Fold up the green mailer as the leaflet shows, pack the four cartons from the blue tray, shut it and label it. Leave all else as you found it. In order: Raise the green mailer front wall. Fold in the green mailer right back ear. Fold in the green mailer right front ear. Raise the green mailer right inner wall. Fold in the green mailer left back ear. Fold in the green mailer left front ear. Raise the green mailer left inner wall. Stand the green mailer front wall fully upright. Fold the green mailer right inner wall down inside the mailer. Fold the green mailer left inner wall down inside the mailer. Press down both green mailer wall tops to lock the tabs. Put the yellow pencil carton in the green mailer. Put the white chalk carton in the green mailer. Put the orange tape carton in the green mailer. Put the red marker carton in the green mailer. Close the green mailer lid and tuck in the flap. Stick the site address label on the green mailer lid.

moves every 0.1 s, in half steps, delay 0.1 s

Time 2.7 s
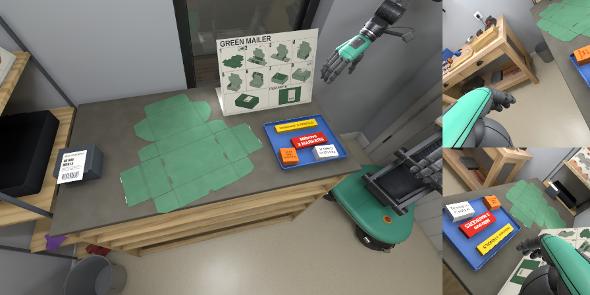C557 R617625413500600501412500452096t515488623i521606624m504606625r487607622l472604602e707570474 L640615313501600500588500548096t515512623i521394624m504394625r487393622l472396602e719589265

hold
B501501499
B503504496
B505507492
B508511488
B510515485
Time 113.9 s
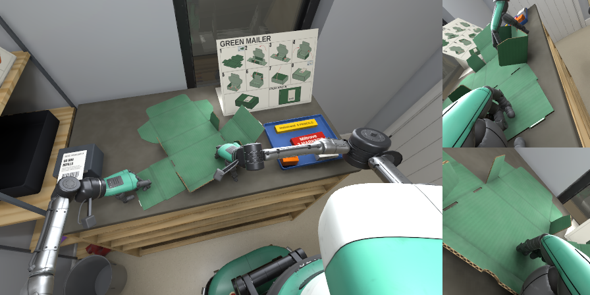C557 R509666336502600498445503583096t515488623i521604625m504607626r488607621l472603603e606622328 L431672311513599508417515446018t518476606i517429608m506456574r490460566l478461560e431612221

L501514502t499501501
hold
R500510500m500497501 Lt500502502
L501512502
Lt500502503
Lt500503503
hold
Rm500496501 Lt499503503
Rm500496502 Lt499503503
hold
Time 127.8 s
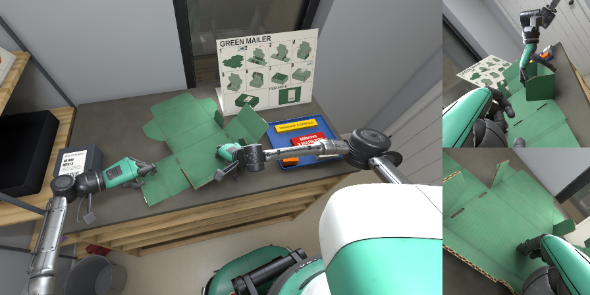C557 R509666337501600499446501584096t516488623i521604625m504606625r488607621l472603603e606622328 L443656318541587526427548453019t517477606i517429608m506456574r490460566l478461560e431614221

hold
hold
hold
hold
hold
hold
Rm503498501
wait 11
L497504499498500501500
L488516496493502511500
L476528491486502523500
L472536489483500529500
L472538489483500529500
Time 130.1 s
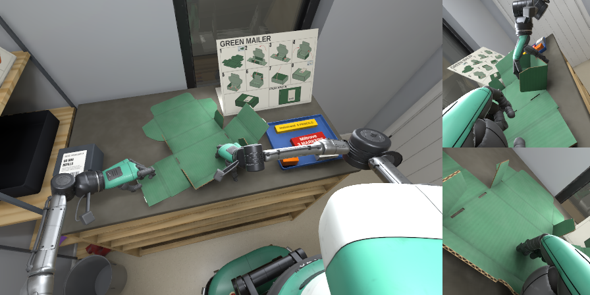C557 R509666337501600499446501584096t516488623i521604625m504606625r488607621l472603603e606622328 L439661316528594518420534450019t517477606i517429608m506456574r490460566l478461560e431613222

L480546494486500523500e500492507
L489554497490500515500
L496548500494500509500
L498534501
L498518501
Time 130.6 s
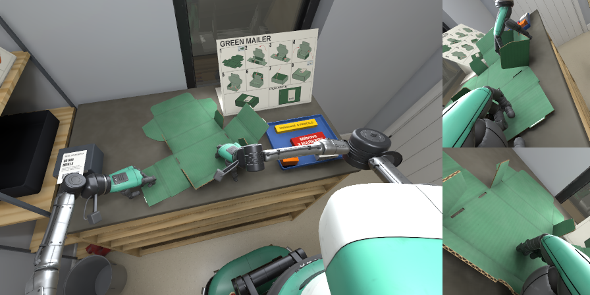C557 R509666337501600499446501584096t516488623i521604625m504606625r488607621l472603603e606622328 L436672314516598510417519447018t517476606i517429608m506456574r490460566l478461560e432613224

hold
Lt500501501
hold
Lt500502501
Rm502497502
Lt500502502
hold
Lt500502502
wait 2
Lt500503502
Rm503496501
hold
Lt500503502
Rm503496502
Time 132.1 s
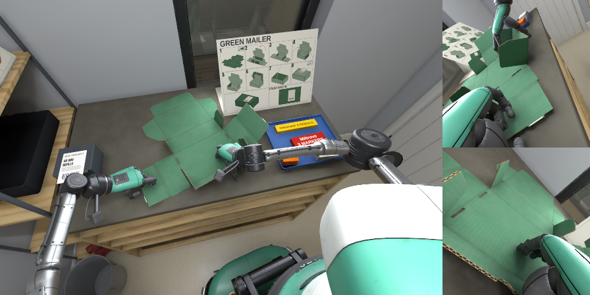C557 R509666337501600499446501584096t516488623i521604625m504607625r488607621l472603603e606622328 L436672314515598510417518447018t517477606i517429608m506456574r490460566l478461560e432613224

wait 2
L502508503503500493500
L507504508505500490500
L511504510506500487500t500502502
L512504509506500487500
Rm503495502 L509504506
Lt500500501
